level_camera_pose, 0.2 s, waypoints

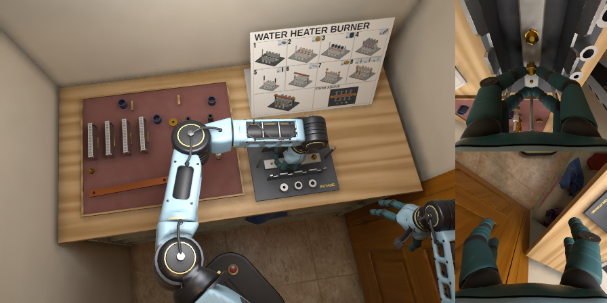R 462 942 88, 0 100 0, -68 0 73, 112, tips 19 -66 131, 19 66 131, -19 66 131, -19 -66 131. L 169 1012 295, -21 98 -3, 13 0 -99, 11, tips 19 14 131, 19 -14 131, -19 -7 128, -19 7 128. Base. Camera 1077, 0 95 30, 100 0 0
R616736272500600500432500573112t500500500i500500500m500500500r500500500 L542753324479598497513500401011t500500500i500500500m500500500r500500500 B500500500

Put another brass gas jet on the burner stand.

L542756324479598497513500401000t500495499i500507498m500501500
